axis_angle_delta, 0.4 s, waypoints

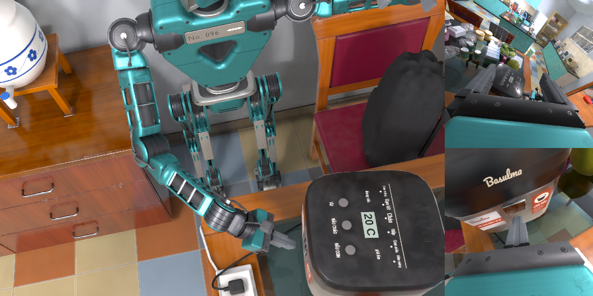R 593 73 139, 29 73 -62, 93 -37 0, 0. L 312 367 604, 96 -8 -26, 2 -94 34, 94. Camera 929 -34 1244, -51 -1 -86, 17 98 -11

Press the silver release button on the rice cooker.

right position: 0.5 2.3 0.0; rotation: -0.19 -0.77 -0.61 0.2; gripper: 0.0
left position: 0.0 0.0 0.0
